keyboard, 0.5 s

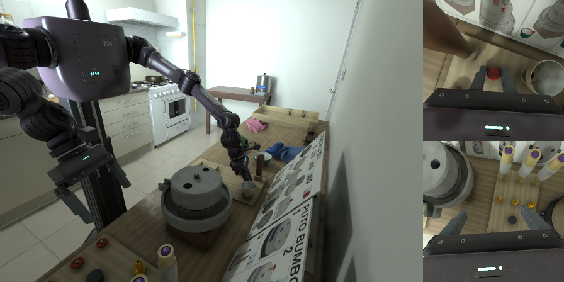R -237 314 355, 48 86 -13, -26 0 -97, 110. L 169 507 689, 42 90 -11, -25 0 -97, 31. Base. Camera 537, 0 42 91, 100 -1 0

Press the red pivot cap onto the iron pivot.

L> r6 s1 x31
